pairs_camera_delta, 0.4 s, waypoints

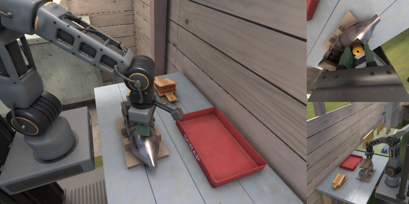R -26 77 525, 2 77 64, -26 63 -74, 33. Camera 564, -1 -77 -64

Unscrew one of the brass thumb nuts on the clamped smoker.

position x=-1 y=+1 z=+1 rotation rx=+0.2 ry=+16.2 rz=+14.1
